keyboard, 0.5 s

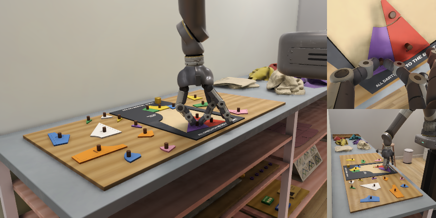R 102 273 868, 5 100 0, 100 -5 4, 6, tips 0 -16 175, 30 98 176, 0 13 177, -30 97 176. Base. Camera 315, -1 26 96, 100 3 0

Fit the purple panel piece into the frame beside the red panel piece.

> r1 z10 thumb 0 -12 3 middle 0 16 4 ring 0 1 0
